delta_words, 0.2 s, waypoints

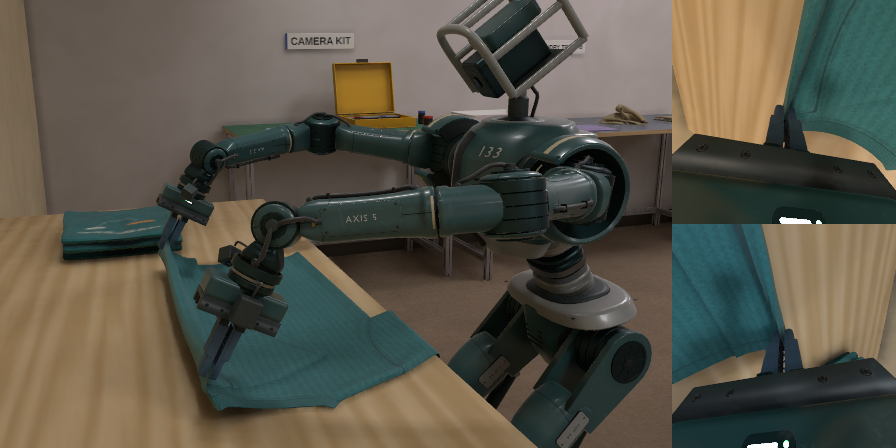R -368 402 1457, -46 87 -16, -83 -49 -27, 4. L -170 404 856, -45 88 -15, 84 47 26, 4. Base. Camera 1269, 0 24 97, 100 1 0

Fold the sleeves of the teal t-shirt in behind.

R left 15 down 13 near 5 tipaway 0 close 2 L left 15 down 13 near 6 tipaway 0 close 3 B500500500
